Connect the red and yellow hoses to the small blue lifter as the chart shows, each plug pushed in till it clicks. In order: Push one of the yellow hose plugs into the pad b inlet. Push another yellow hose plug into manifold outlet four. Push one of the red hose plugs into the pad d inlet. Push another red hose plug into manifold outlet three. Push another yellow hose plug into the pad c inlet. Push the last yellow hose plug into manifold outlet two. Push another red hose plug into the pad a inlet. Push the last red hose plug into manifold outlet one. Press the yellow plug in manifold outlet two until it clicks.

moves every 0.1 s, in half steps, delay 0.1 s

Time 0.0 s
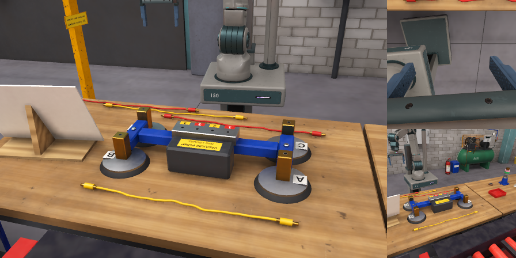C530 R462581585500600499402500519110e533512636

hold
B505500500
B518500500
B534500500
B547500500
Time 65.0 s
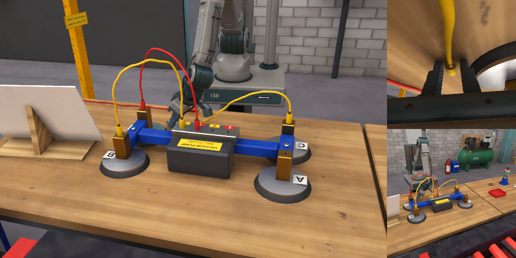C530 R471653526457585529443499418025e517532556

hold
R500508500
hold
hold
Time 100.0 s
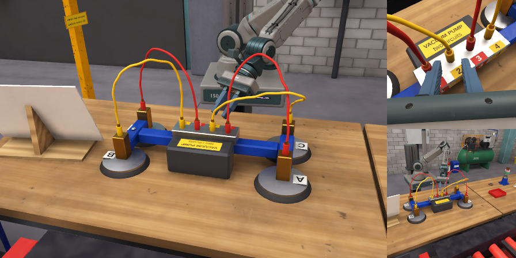C530 R509620476443562445430499572029e595549569

R491508489
R482516477
R477520474498500499500
R479520481
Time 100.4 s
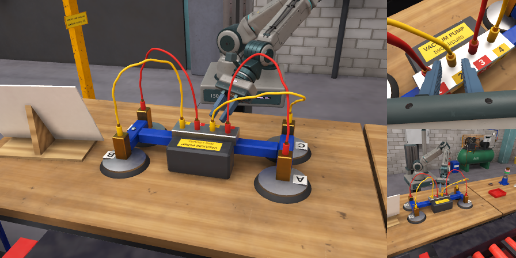C530 R506623472444562445430500572029e591549565

R485514487
R491508491
R496502495
hold
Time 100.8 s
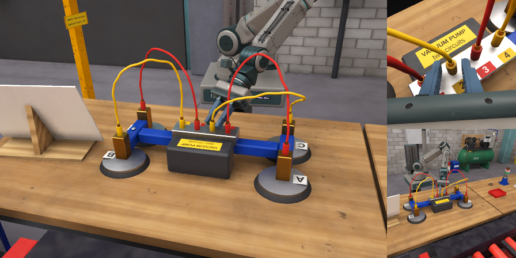C530 R504625470444562445430500572029e588548562

hold
R500500500500500500471
hold
hold
hold
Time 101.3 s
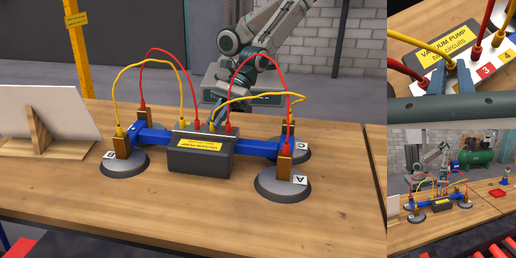C530 R504625470444562445430500572015e588548562

R500502500
R500508500
R500514500
R500520500
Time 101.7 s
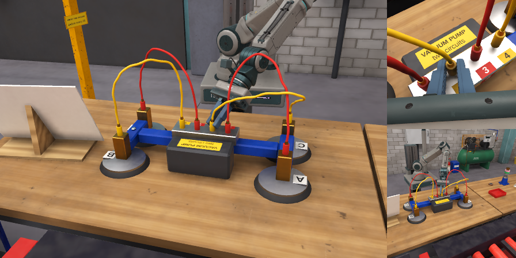C530 R504625470443561444430500572015e587548561

R500522500
R500518500
R500510500
R500504500
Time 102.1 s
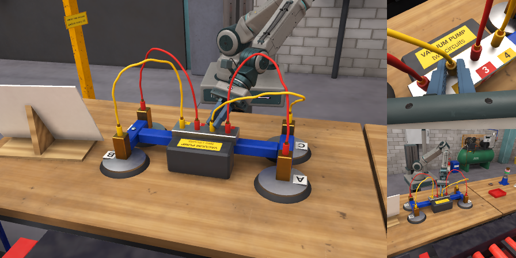C530 R504625470443560444430501572015e587548562

R500500500
R500498500
hold
hold
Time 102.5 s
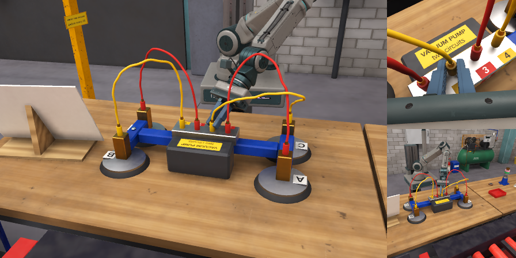C530 R504625470444562445430500572015e587548562

hold
hold
R500496500
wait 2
R502496501499500502511
hold
R502498501500500500500
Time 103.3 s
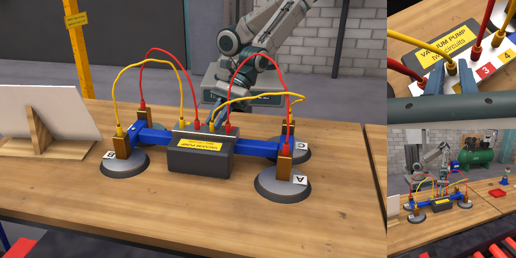C530 R504625470443561445430500572026e588548562

hold
R505494506
R518480520
R533468540501498498507
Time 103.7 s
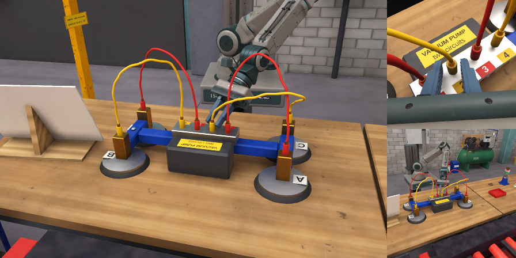C530 R505623471444562445430500572026e590548564

R544458560504496498500
R542460580508492496532
R532476601512484494500
R534486604516476491512e459414608
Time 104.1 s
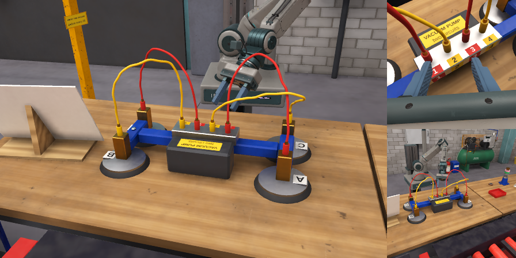C530 R514615488449566444425499566058e592538583

R550482596520472489500e467434611
R577472575520470489500e489464610
R593460555518470488500e508488603
R592456542512474489500e516502592
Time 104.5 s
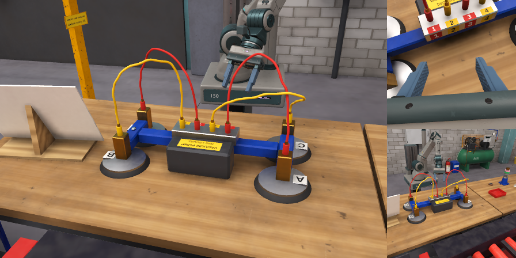C530 R529609504467577445413498549070e588528606

R579460538510478492500e514504578
R556472534506484495500
R535482527505490496500
R519490518504494498500
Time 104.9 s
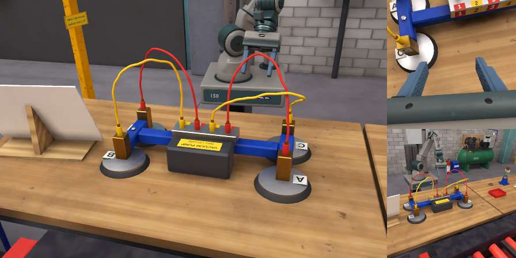C530 R542603512478581445407500537070e590529620

R508496506
hold
R500500500
hold
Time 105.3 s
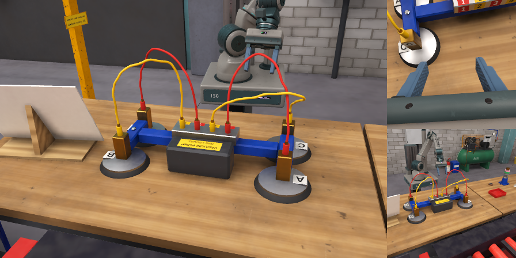C530 R543602512479581445407500536070e590529621

hold
hold
hold
hold
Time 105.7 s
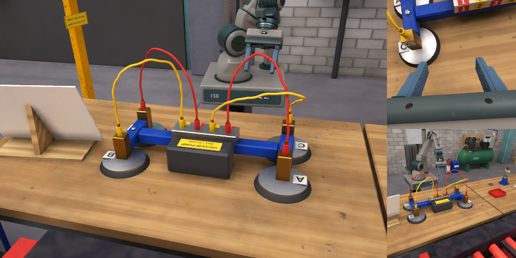C530 R543602513479581445407500536070e590529621

hold
hold
hold
hold
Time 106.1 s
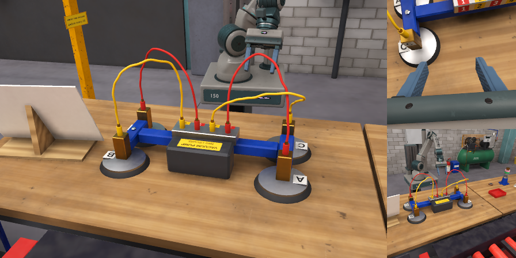C530 R543602513479581445407500536070e590529621

done
